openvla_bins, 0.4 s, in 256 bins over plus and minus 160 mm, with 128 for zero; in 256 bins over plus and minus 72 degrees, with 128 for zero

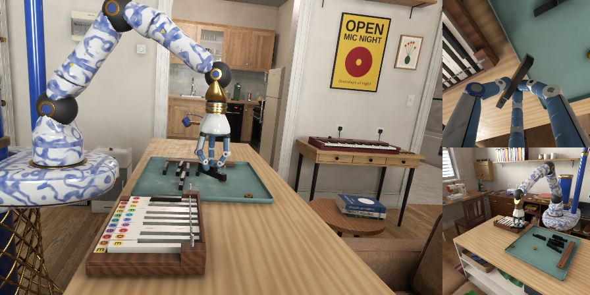R -27 50 830, -7 98 17, 78 -5 63, 9, tips 0 -18 147, 9 6 145, -6 6 146. Base. Camera 1209, 8 -97 -22

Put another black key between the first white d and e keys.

83 138 69 131 52 118 0 128 128 128 128 128 128 128 128 128 128 128 128
